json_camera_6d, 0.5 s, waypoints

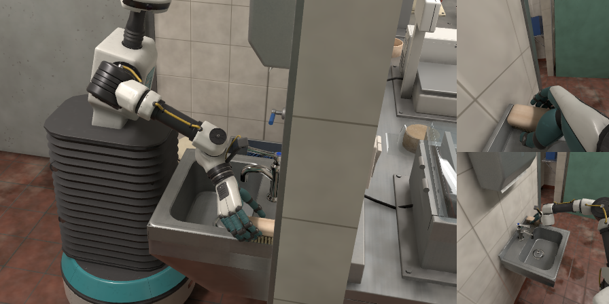R 76 179 1406, 69 67 26, -22 54 -81, 61, tips 15 10 125, 21 85 125, 4 86 125, -13 86 122, -28 88 109. Camera 1059, 3 -85 -53
{"arm": {"position": [0.076, 0.179, 1.406], "rotation": [0.690, -0.505, -0.518, -0.216, 0.540, -0.814], "gripper": 0.061, "thumb": [0.015, 0.010, 0.125], "index": [0.021, 0.085, 0.125], "middle": [0.004, 0.086, 0.125], "ring": [-0.013, 0.086, 0.122], "little": [-0.028, 0.088, 0.109]}}

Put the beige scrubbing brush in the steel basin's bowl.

{"arm": {"position": [0.076, 0.179, 1.406], "rotation": [0.692, -0.504, -0.517, -0.216, 0.539, -0.814], "gripper": 0.049, "thumb": [0.015, 0.015, 0.124], "index": [0.021, 0.078, 0.125], "middle": [0.004, 0.079, 0.125], "ring": [-0.013, 0.079, 0.122], "little": [-0.027, 0.080, 0.109]}}
